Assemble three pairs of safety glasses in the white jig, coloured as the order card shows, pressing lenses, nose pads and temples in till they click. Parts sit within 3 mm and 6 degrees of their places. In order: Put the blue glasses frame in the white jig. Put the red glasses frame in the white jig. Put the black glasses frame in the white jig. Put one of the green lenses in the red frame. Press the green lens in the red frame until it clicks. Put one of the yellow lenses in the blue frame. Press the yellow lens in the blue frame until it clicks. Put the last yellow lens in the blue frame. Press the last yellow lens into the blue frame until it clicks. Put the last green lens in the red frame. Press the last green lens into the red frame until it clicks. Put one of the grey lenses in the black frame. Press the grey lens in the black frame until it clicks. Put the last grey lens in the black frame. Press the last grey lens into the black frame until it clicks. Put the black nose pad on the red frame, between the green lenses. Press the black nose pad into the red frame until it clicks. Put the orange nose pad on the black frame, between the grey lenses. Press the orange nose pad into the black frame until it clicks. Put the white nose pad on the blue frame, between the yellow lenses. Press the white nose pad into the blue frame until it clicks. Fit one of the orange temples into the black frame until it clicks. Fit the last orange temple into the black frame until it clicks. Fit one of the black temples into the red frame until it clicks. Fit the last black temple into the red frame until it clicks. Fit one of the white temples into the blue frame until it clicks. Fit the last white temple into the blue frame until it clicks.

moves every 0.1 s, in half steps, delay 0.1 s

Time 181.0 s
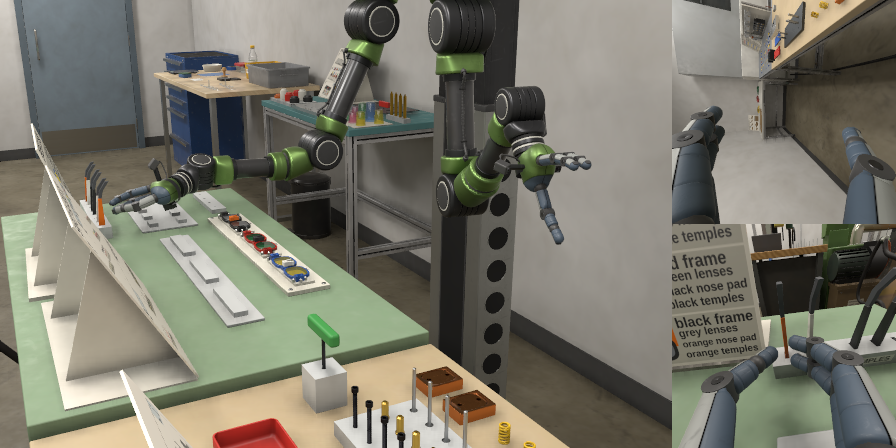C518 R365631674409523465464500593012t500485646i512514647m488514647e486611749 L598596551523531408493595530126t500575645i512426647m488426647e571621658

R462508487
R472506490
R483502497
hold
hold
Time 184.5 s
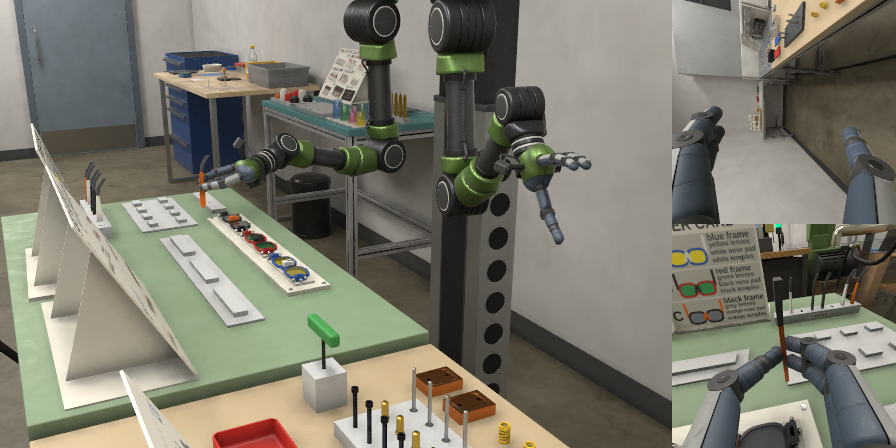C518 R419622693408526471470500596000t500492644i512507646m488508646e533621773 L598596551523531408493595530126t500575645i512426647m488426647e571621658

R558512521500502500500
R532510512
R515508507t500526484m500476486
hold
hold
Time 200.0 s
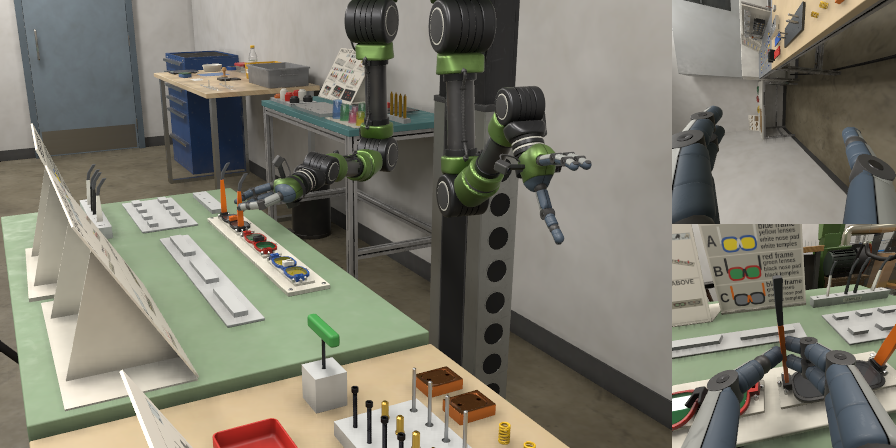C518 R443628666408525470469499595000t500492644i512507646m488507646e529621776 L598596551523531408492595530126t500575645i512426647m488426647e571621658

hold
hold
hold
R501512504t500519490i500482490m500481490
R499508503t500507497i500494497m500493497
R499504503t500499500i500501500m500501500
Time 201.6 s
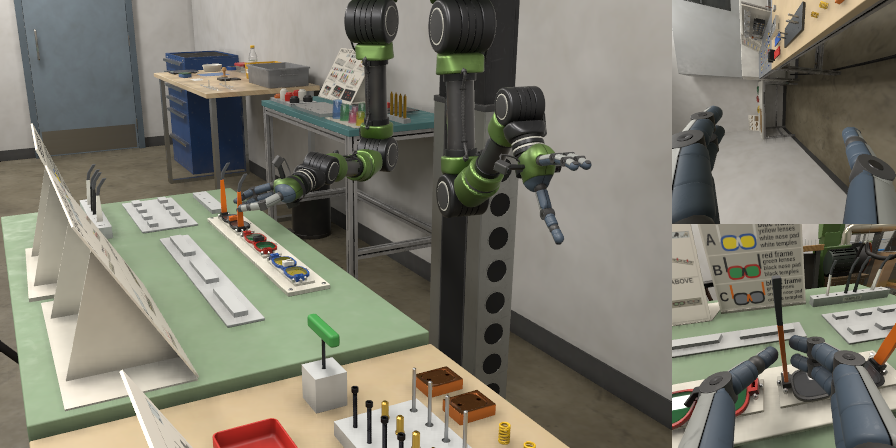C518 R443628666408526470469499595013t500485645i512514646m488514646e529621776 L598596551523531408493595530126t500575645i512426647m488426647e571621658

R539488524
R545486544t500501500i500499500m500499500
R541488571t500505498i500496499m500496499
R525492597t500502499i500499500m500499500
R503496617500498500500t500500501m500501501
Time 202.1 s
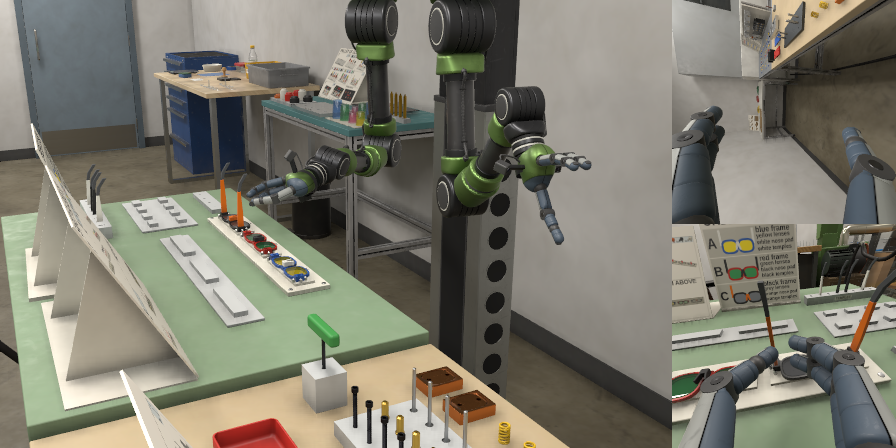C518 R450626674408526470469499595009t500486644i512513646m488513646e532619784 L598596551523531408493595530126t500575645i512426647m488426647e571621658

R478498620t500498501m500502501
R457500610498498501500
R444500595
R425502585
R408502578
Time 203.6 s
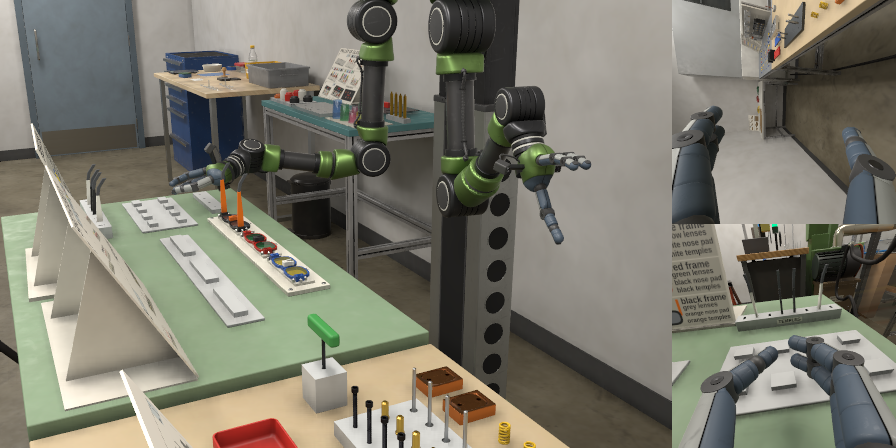C518 R391629714409523465465501593012t500485645i512513646m488514647e523621767 L598596551523531408493595530126t500575645i512426647m488426647e571621658

R365500491
R368498484500498500500
R378496475
R389496469
R416498470
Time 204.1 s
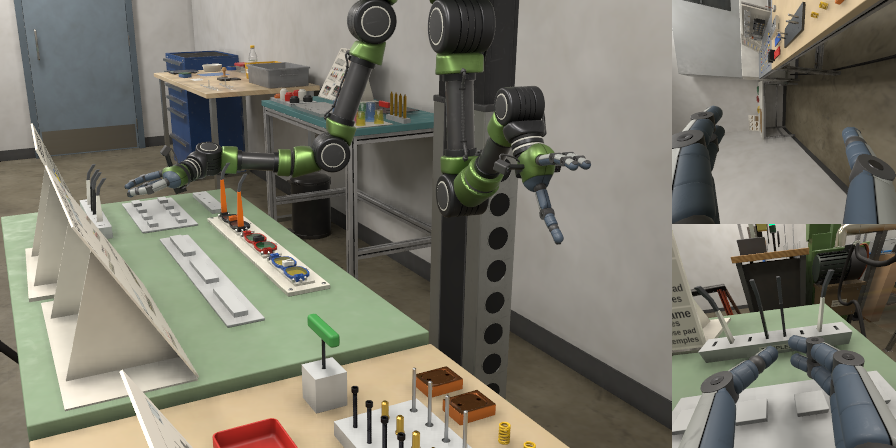C518 R363629711409523464464501593012t500485645i512513646m488514647e495616763 L597596551523531408493595530126t500575645i512426647m488426647e571621658

R444498478
R470500489
hold
R497498499
hold
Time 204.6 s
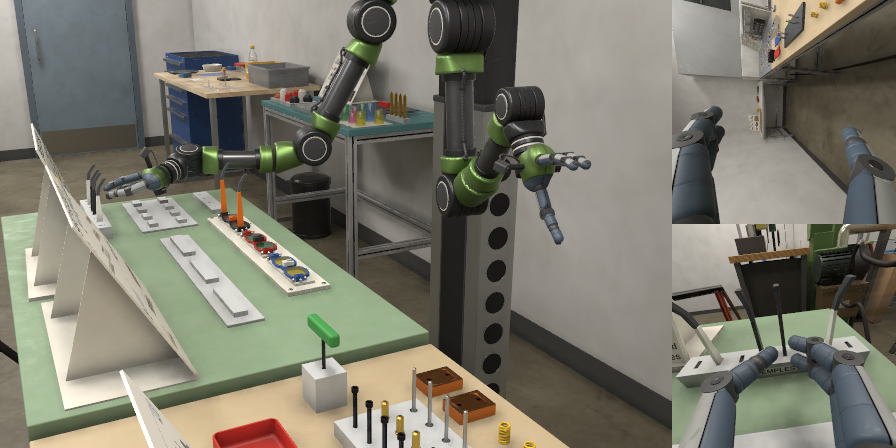C518 R353629707409523464464501593012t500485645i512513646m488514647e482611760 L598596551523531408493595530126t500575645i512426647m488426647e571621658

hold
hold
hold
R503498501
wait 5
R492502496
R480504489
R465508485
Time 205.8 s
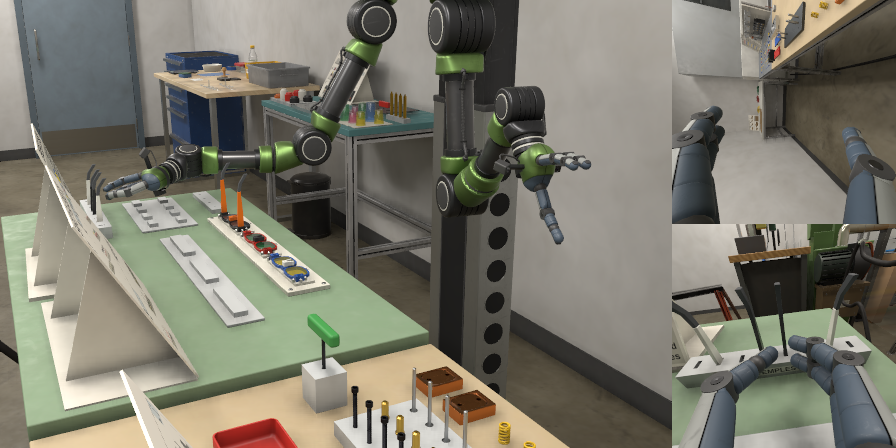C518 R352630706409523464464501593012t500485645i512513646m488514647e480610759 L598596551523531408493595530126t500575645i512426647m488426647e571621658

R457510483501500502500
R461510486
R470506489
hold
R494498499
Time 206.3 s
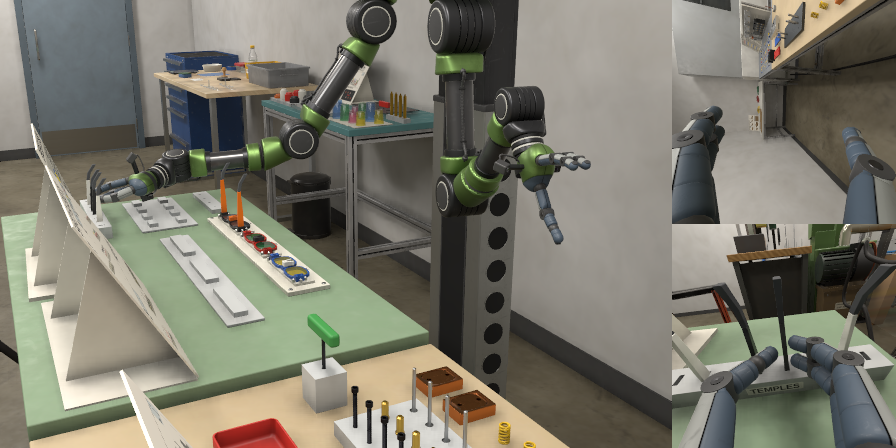C518 R345632703409523464463500593012t500485645i512513646m488514647e473605757 L597596551523531408493595530126t500575645i512426647m488426647e571621658

hold
Rt500504500i500497500m500495500
Ri500496500
Rt500505500m500494499
Rt500505500i500496500m500494499
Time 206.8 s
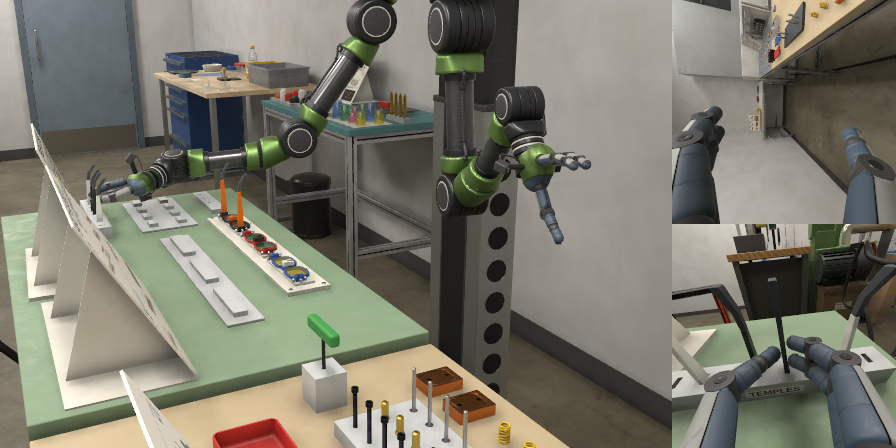C518 R344632703409523464464500593006t500488645i512511646m488510647e472604757 L598596551523531408493595530126t500575645i512426647m488426647e571621658

Rt500505500i500496500m500499500
Rt500499500i500496500
Rt500506497i500496498m500494497
Rt500518490i500488494m500485493
Rt500528483i500481489m500477488
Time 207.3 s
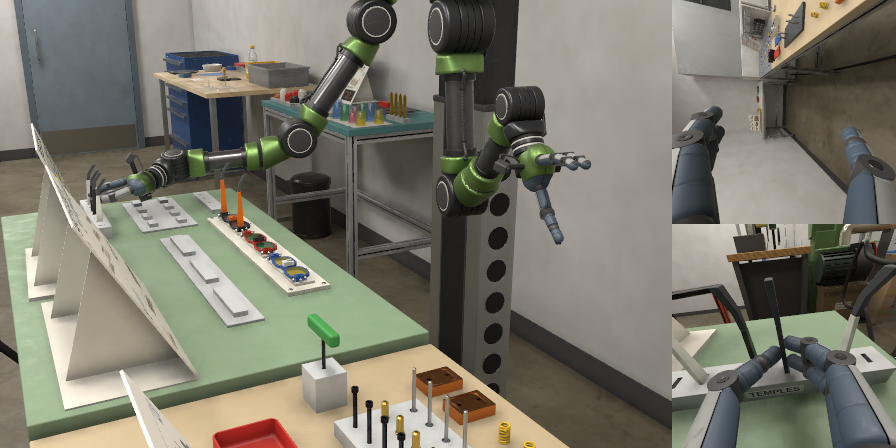C518 R344632703409523464464500593000t500491645i512508646m488509646e472604757 L598596551523531408493595530126t500575645i512426647m488426647e571621658

Rt500529482i500479488m500476487
hold
Rt500527483
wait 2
R503490501
R503480501
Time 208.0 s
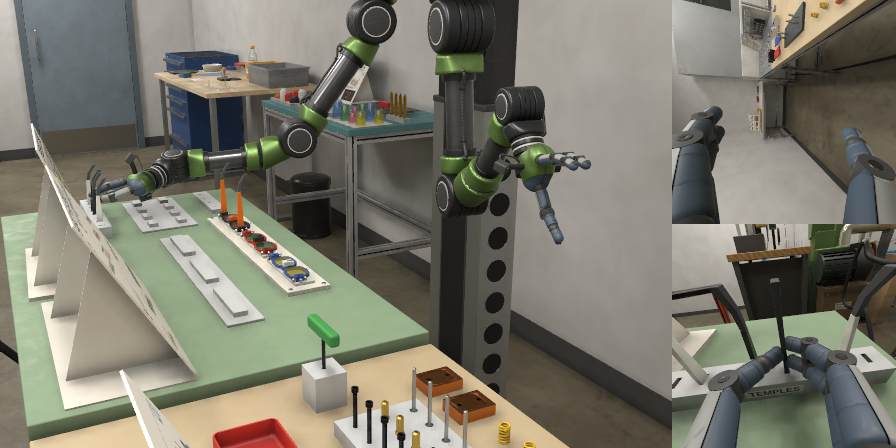C518 R344632703409523465464500593000t500492644i512508646m488508646e472604757 L598596551523531408493595530126t500575645i512426647m488426647e571621658

R506464501
R514450503
R534440503
R558436504500502500500
R585438497
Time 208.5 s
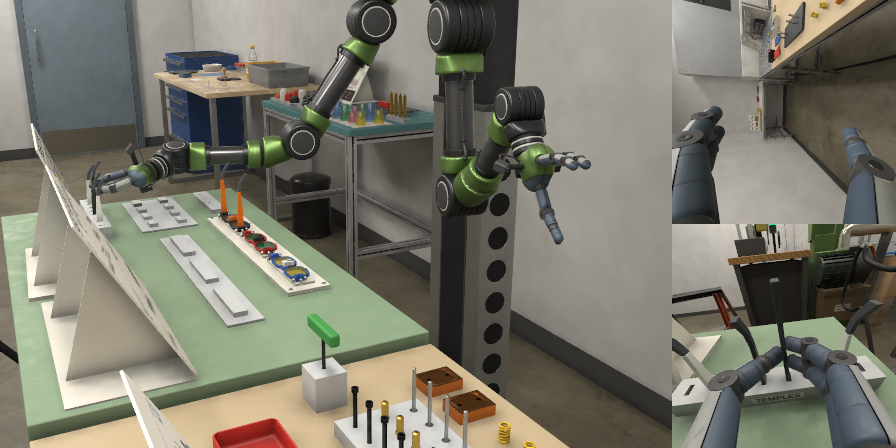C518 R347623703409523465464500593000t500492644i512508646m488508646e477608758 L597596551523531408493595530126t500575645i512426647m488426647e571621658

R603440487500502500500
R613444473500502500500
R614448461
R610452449500502500500
R608454438
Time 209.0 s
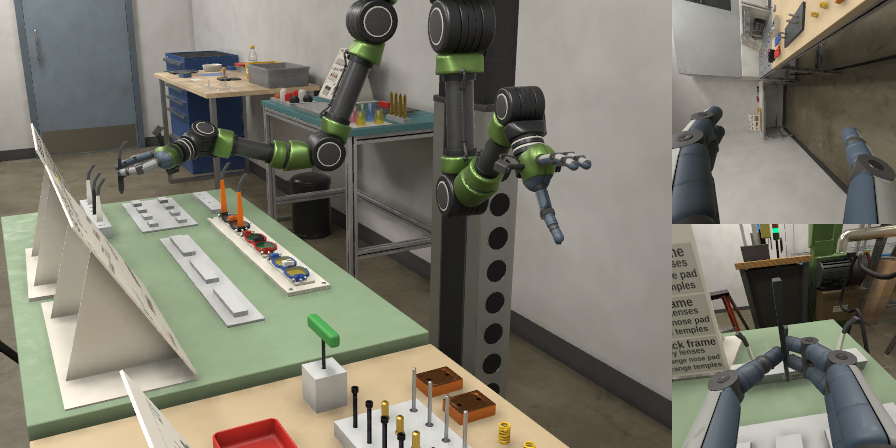C518 R369612699409524466465500594000t500492644i512508646m488508646e496616758 L598596551523531408493595530126t500575645i512426647m488426647e571621658

R605456430499502498500
R604460426t500526484i500478488m500476487
R601464421500502500500
R601470418500502500500
R599472415
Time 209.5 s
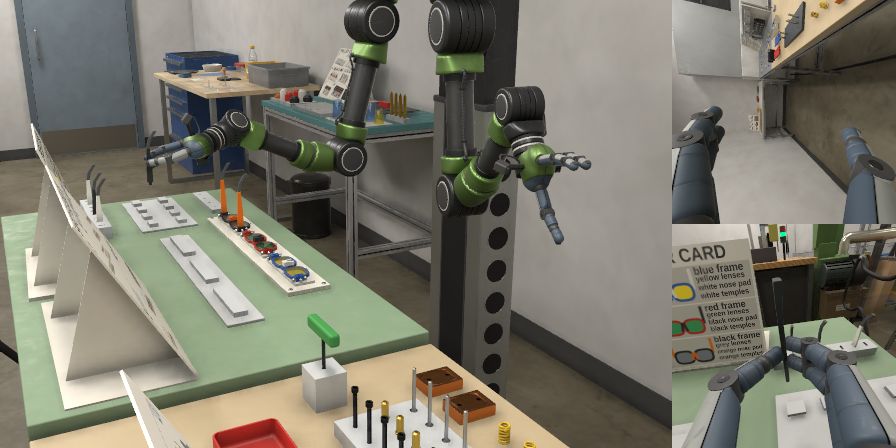C518 R390603683409524468467500594000t500492644i512508646m488508646e507619757 L598596551523531408493595530126t500575645i512426647m488426647e571621658

R598474413498502501500
R597478412
R599484410500502500500
R600490412
R601496414
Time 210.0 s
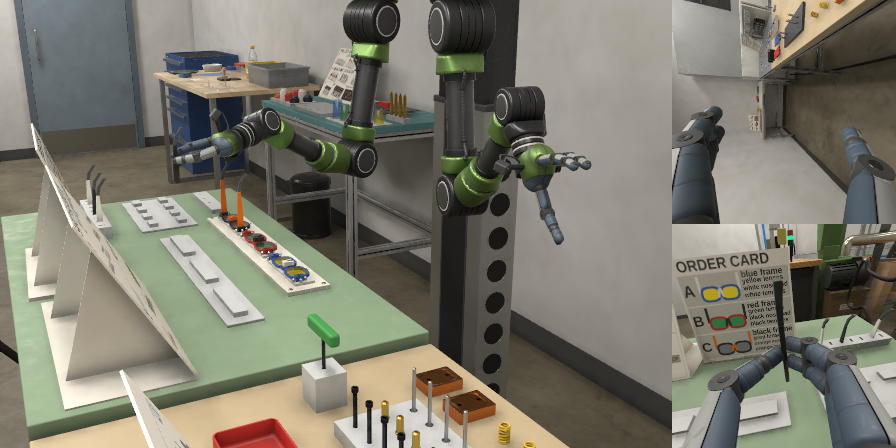C518 R411599664408524470468500595000t500492644i512508646m488508646e513620755 L598596551523531408493595530126t500575645i512426647m488426647e571621658

R601506418499500498500
R603516424499502498500
R605534440
R603550459
R593568490
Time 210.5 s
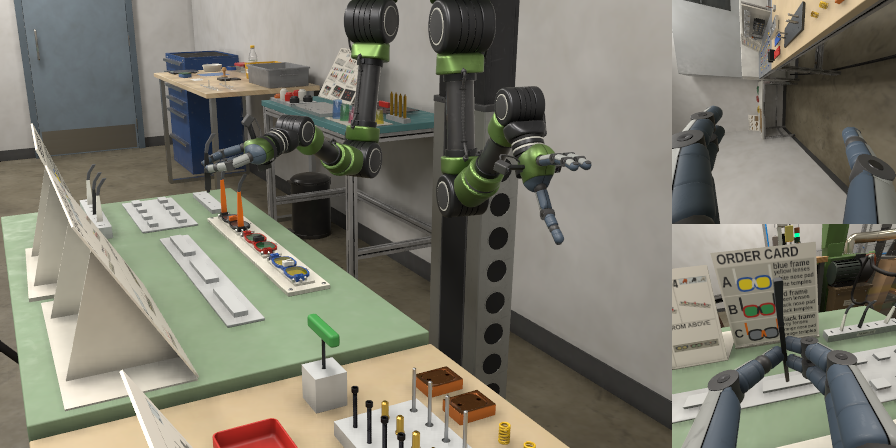C518 R430602649408525471470500595000t500492644i512508646m488508646e516619752 L598596551523531408493595530126t500575645i512426647m488426647e571621658

R580580518500502500500
R562586540
R544582550
R527566542
R514548531
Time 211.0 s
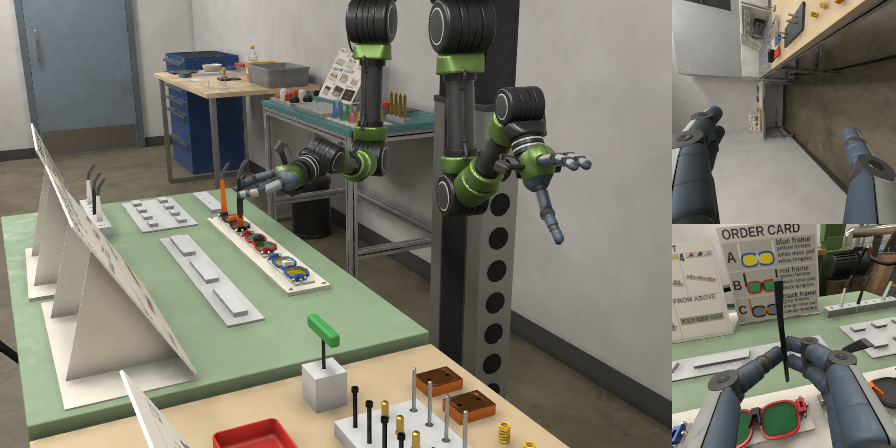C518 R446618652407525472471500596000t500492644i512508646m488508646e523621763 L598596551523531408493595530126t500575645i512426647m488426647e571621658

R507526517
Rt500525485m500475486
R501502504
hold
hold
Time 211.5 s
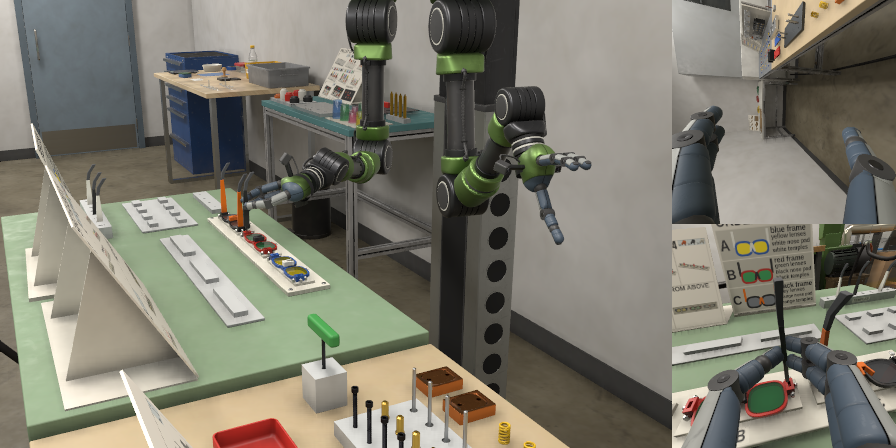C518 R448624655407525472471500596000t500492644i512508646m488508646e525621768 L598596551523531408493595530126t500575645i512426647m488426647e571621658

hold
R501498502500502500500
R501498504
hold
hold
hold
R499498503
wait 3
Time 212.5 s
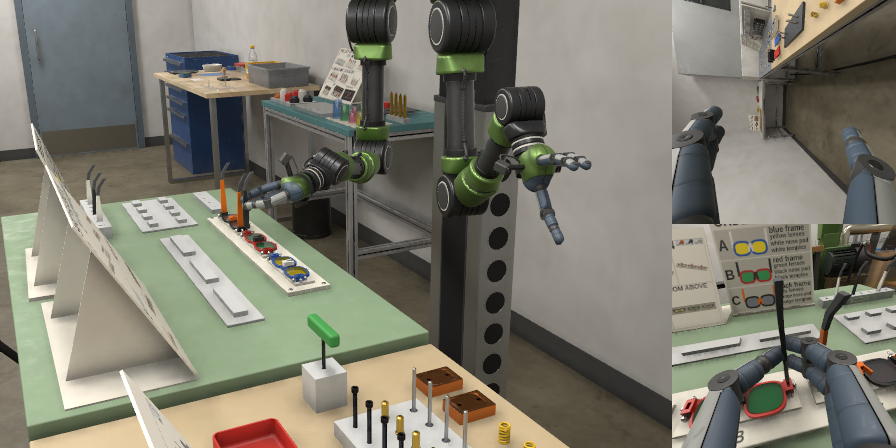C518 R448624656407525473472500596000t500492644i512508646m488508646e525621768 L598596551523531408493595530126t500575645i512426647m488426647e571621658

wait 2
R502502503500498500500
R501506504500496500500
R501510504502496499500
R501512504502496499500
R502512503
R502510503500498500500
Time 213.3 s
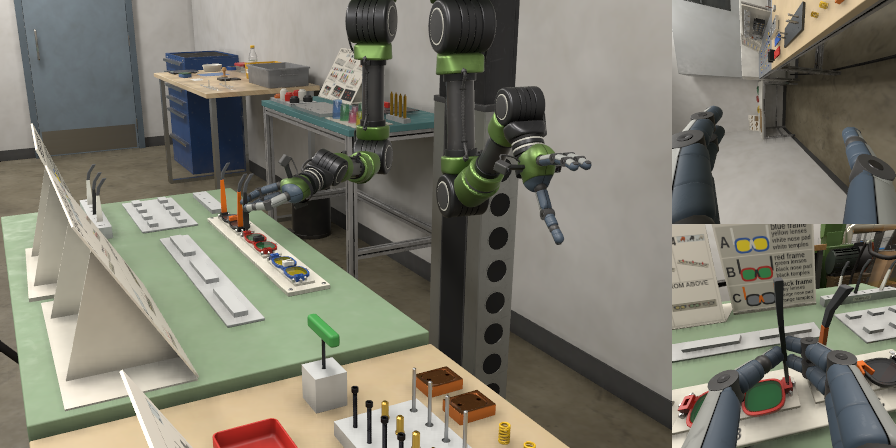C518 R448626656408526471469499595000t500492644i512508646m488508646e525621769 L598596551523531408493595530126t500575645i512426647m488426647e571621658

hold
hold
hold
R499502503
R499506503t500525486i500477487
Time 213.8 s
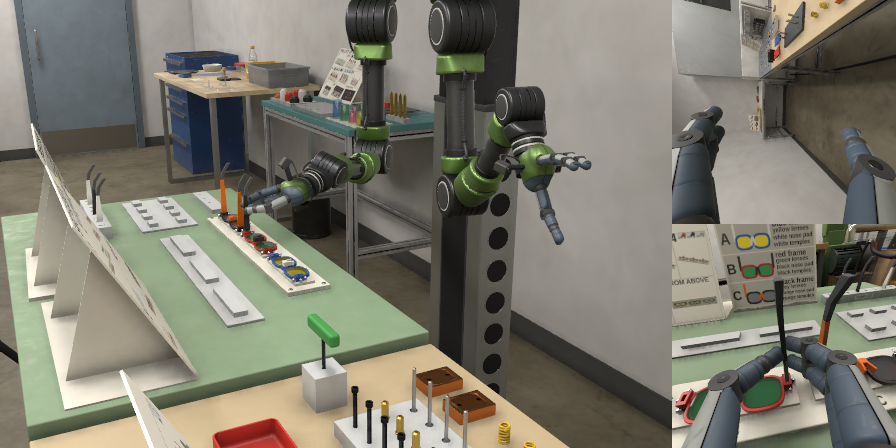C518 R448627656408526470469499595000t500492644i512508646m488508646e525621769 L598596551523531408493595530126t500575645i512426647m488426647e571621658

R499510503
R501514502
R501518502
R499520503
hold
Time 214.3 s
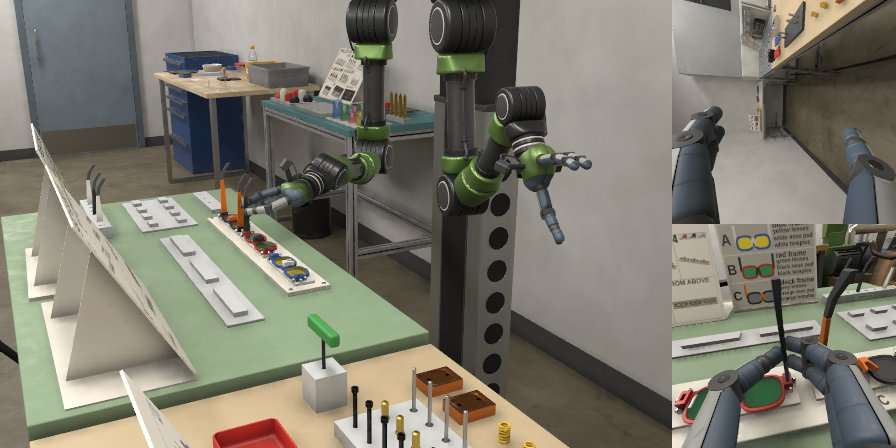C518 R448628656408525470469499595000t500492644i512507646m488508646e525621769 L598596551523531408492595530126t500575645i512426647m488426647e571621658

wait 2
R499512503t500513494i500488494m500487494
R499508503t500499500i500499500m500499500
R499504503t500499500i500501500m500501500
R499500503t500498500i500502500m500502500
R499494503t500497500i500503500m500503500
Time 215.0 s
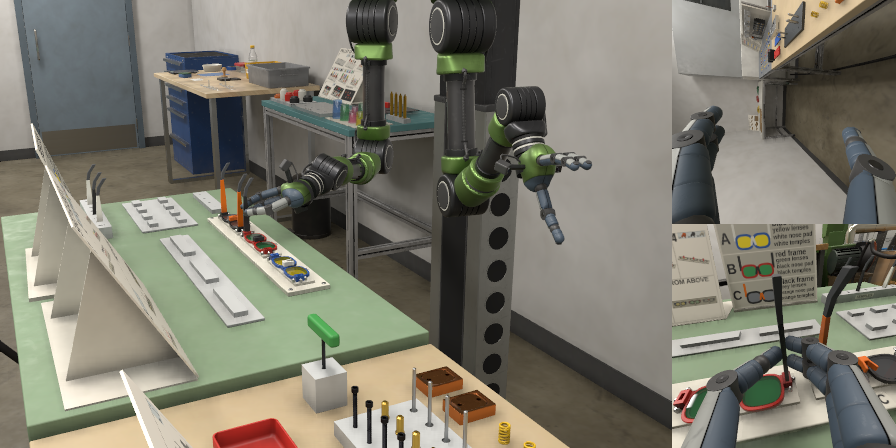C518 R448628656408526470469499595003t500490645i512509646m488510647e525621769 L598596551523531408492595530126t500575645i512426647m488426647e571621658

Ri500503500m500503500
hold
Rt500498500i500502500m500503500
Rt500498500i500502500
Rt500498501
R504498502t500498501i500502501
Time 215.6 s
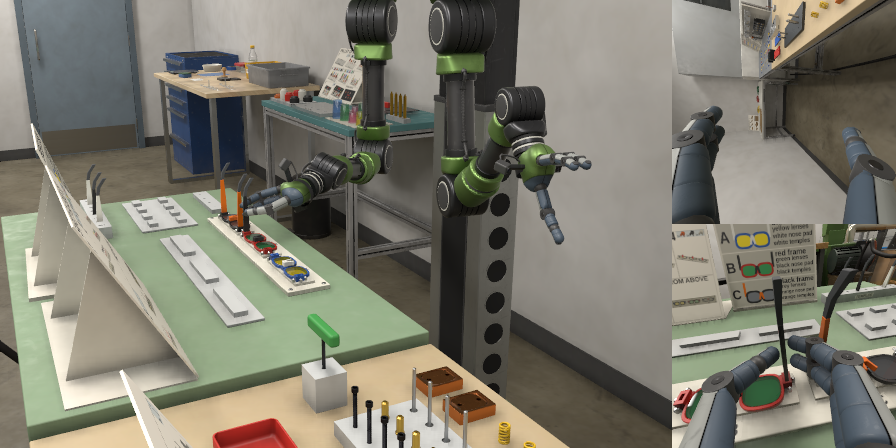C518 R448628656408526470469499595011t500486645i512513646m488514647e525621769 L598596551523531408493595530126t500575645i512426647m488426647e571621658

R512496506
R523490513
R539482522
R542468537t500501500i500499500m500499500
R539450553
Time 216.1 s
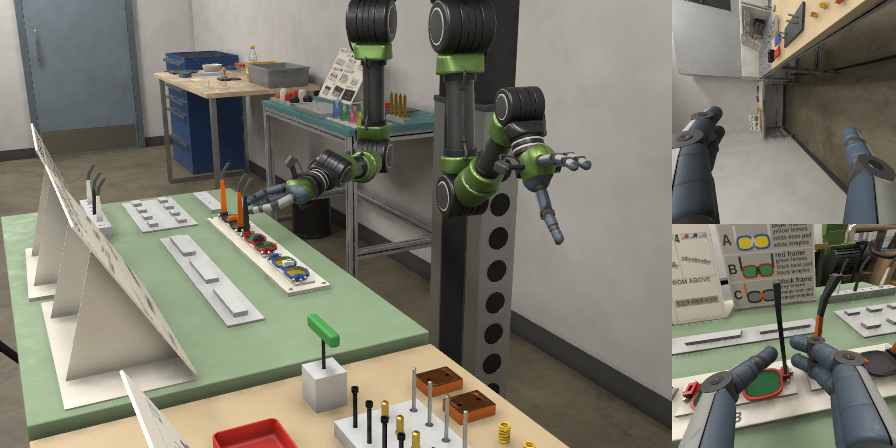C518 R453625659408526470469499595013t500484646i512515647m488514647e526621773 L598596551523531408493595530126t500575645i512426647m488426647e571621658

R522434570500498500500
R501420582498498501500
R472416587
R450418586
R425426578499498503500
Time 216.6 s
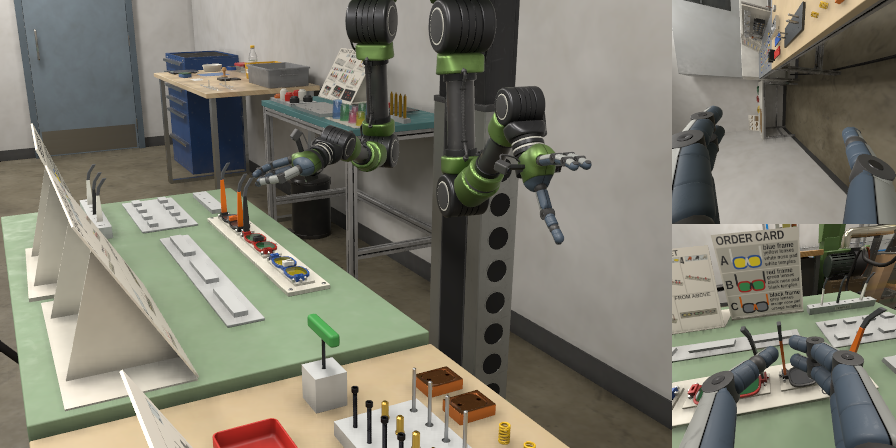C518 R452610675409526469468500595012t500485646i512514647m488514647e532619784 L598596551523531408493595530126t500575645i512426647m488426647e571621658

R408436571
R394448561
R385458552
R378472545498498501500
R373484541
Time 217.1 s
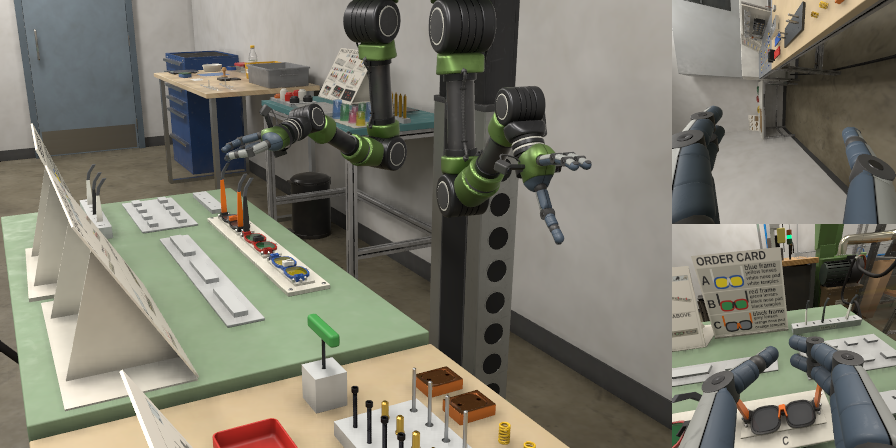C518 R430599687409525467466499594011t500485646i512514647m488514647e532620775 L598596551523531408492595530126t500575645i512426647m488426647e571621658

R371494538
R368504535499500503500
R371514531499500503500
R371524528
R374534526498498501500
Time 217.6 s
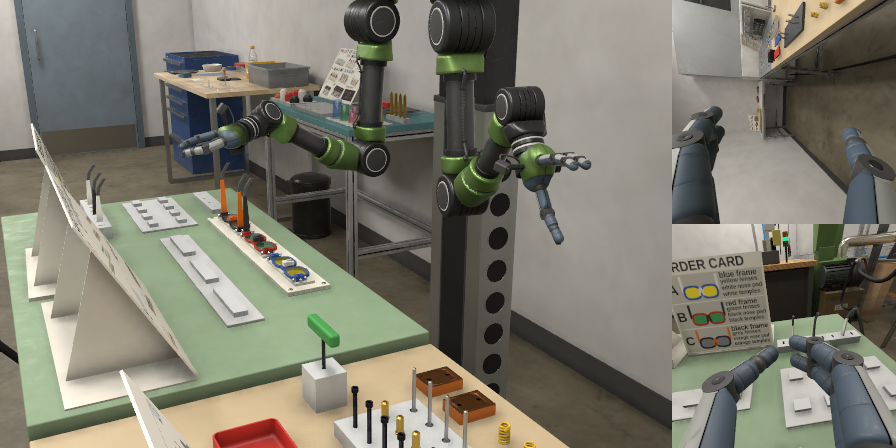C518 R402601693409524466465499594011t500485646i512514647m488514647e518621764 L598596551523531408493595530126t500575645i512426647m488426647e571621658

R376544524
R381554524
R385564523
R391572522498500501500
R397580520499498503500
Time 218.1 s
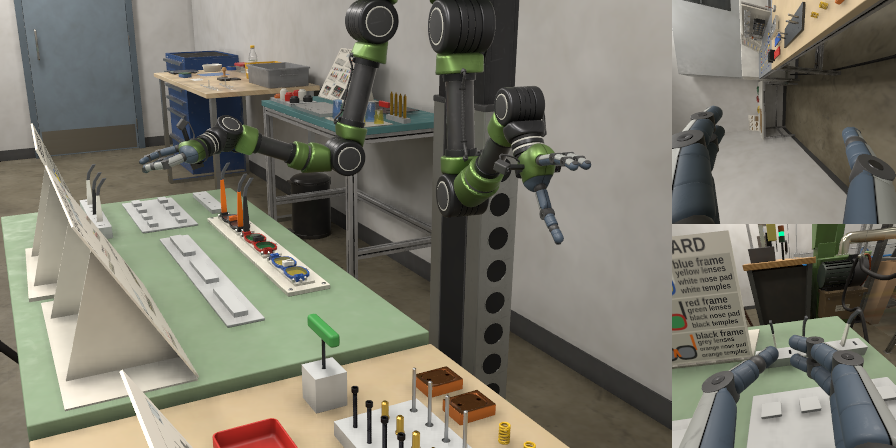C518 R379611697409523465464500593011t500485646i512514647m488514647e504619760 L598596551523531408493595530126t500575645i512426647m488426647e571621658

R406582516
R414580513
R430564507
R449544503
R468524500
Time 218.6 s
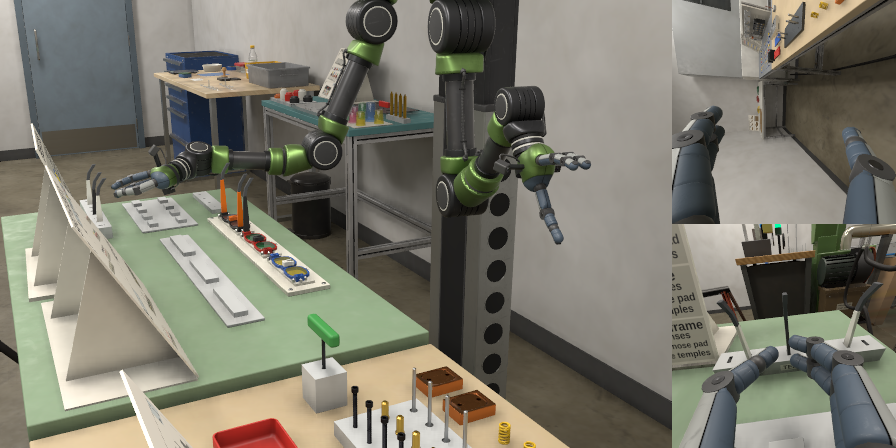C518 R360627699409522464463500593011t500485646i512514647m488514647e489614758 L597596551523531408493595530126t500575645i512426647m488426647e571621658

hold
hold
hold
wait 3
R502498499
hold
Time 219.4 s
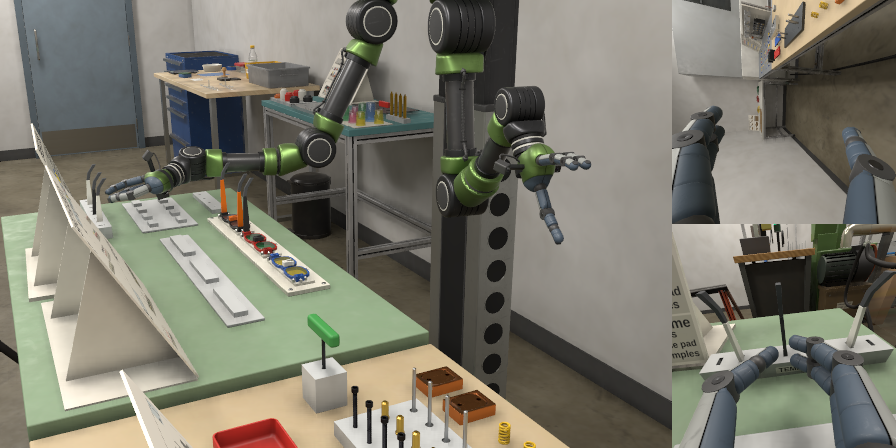C518 R357629699409522464463500593011t500485646i512514647m488514647e484612757 L598596551523531408493595530126t500575645i512426647m488426647e571621658

hold
hold
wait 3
R491502497
R480506492
R465508488499502498500
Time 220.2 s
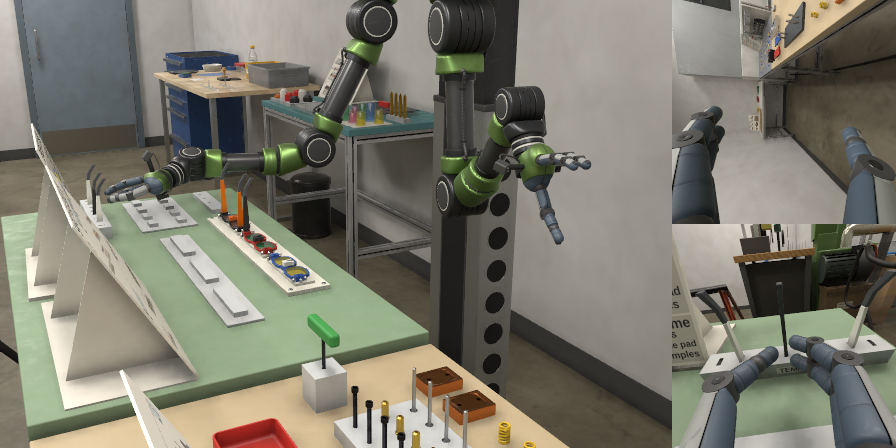C518 R355630698409522464463500593011t500485646i512514647m488514647e483611757 L598596551523531408493595530126t500575645i512426647m488426647e571621658

R458510485
R461508486
R472506490
R485504496
R494500499
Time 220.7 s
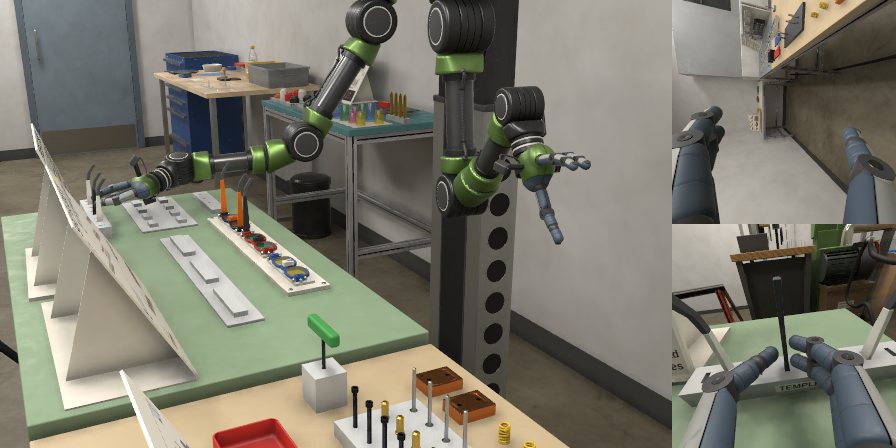C518 R348632695409523465464500593011t500485646i512514647m488514647e475606754 L597596551523531408493595530126t500575645i512426647m488426647e571621658

hold
Rt500504500i500495500m500496500
Rt500505500i500494500m500495500
Rt500505500i500494500m500495500
Rt500505500i500494500m500495500
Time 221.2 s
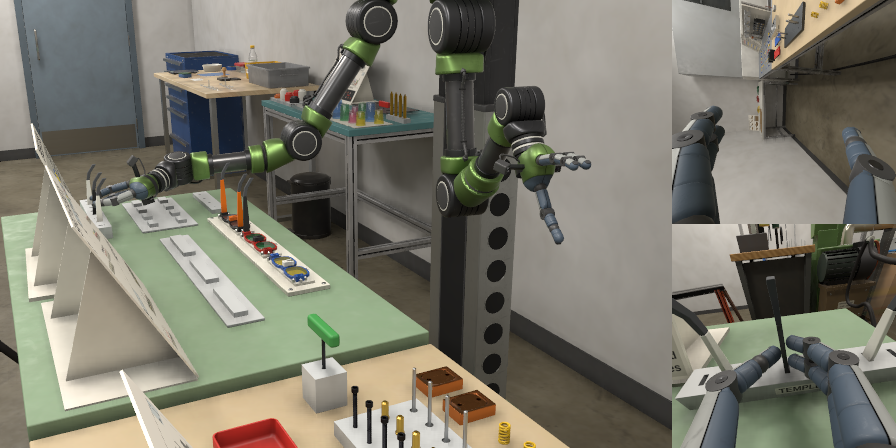C518 R348632695409523465464500593004t500489646i512510647m488510647e474606754 L598596551523531408493595530126t500575645i512426647m488426647e571621658

Rt500505498i500495498m500496498
Rt500516491i500487493m500487494
Rt500526483i500479488m500479489
Rt500528481i500477487m500477487
Rt500527483
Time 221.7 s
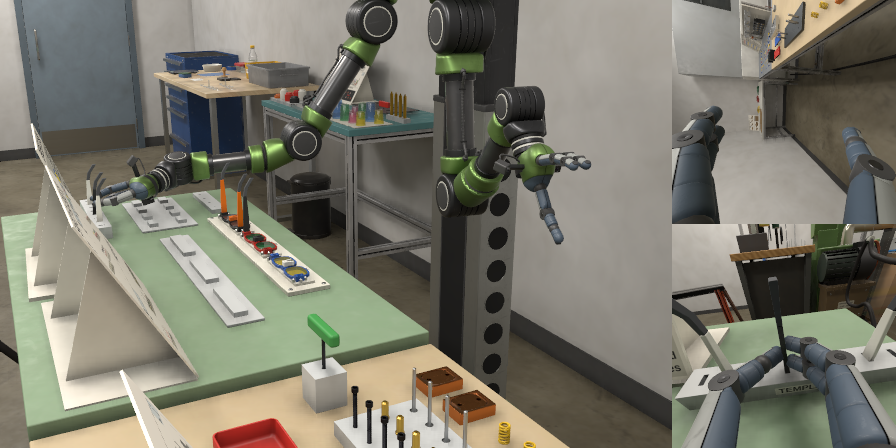C518 R348632695409523465464500593000t500492644i512507646m488509646e474606754 L598596551523531408493595530126t500575645i512426647m488426647e571621658

Rm500476487
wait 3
R501490502
R504480502
R507462500
R516448499
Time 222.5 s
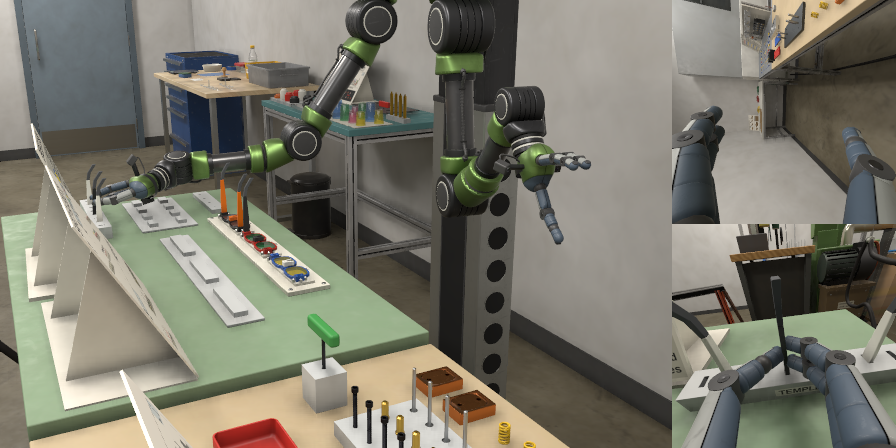C518 R348630695409523465464500593000t500492644i512507646m488509646e475606754 L598596551523531408493595530126t500575645i512426647m488426647e571621658

R534436493
R557432485
R581432473500502500500
R599436464
R609440454500502500500
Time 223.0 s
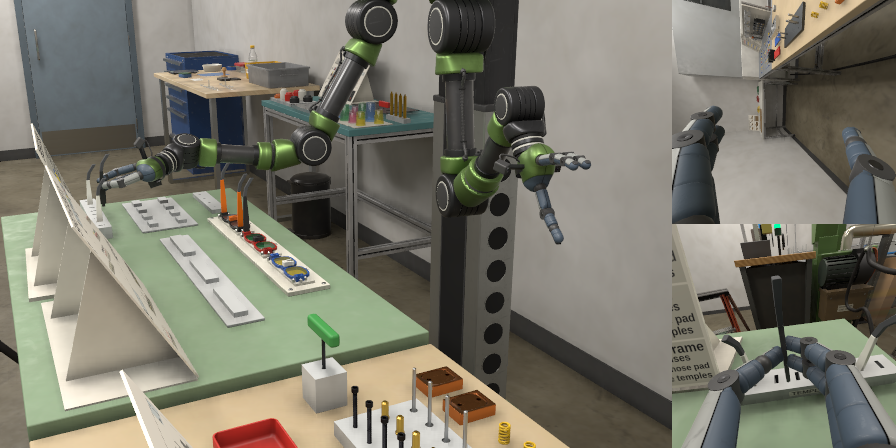C518 R358618692409523466465500594000t500492644i512507646m488509646e486612755 L598596551523531408493595530126t500575645i512426647m488426647e571621658

R612442447500502500500
R611446439
R609452432500502500500
R608458428t500524486i500476487
R606462425500502500500
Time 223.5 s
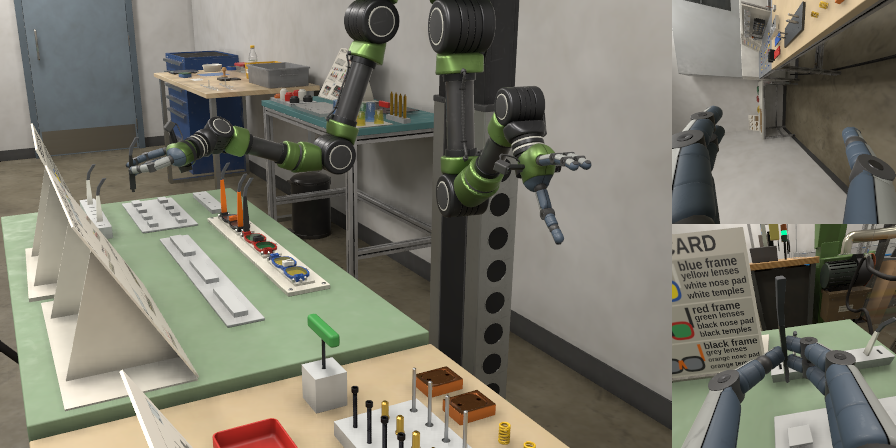C518 R381606680409524467466500594000t500493643i512508646m488508646e500617754 L598596551523531408493595530126t500575645i512426647m488426647e571621658

R604466421
R604472419500502500500
R605478416499502498500
R604486414
R604492414500502500500
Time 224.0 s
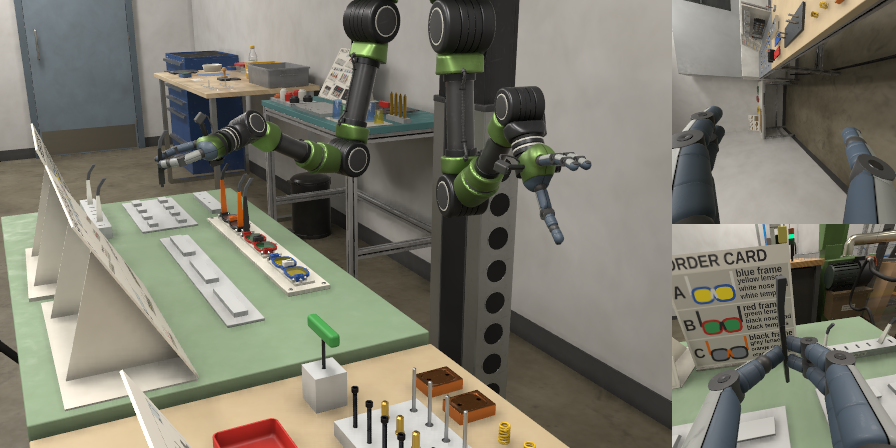C518 R403601662408525469468500595000t500493644i512508647m488509646e508618751 L598596551523531408493595530126t500575645i512426647m488426647e571621658

R604498414500502500500
R606506415
R606512418
R607522422500502500500
R607530426
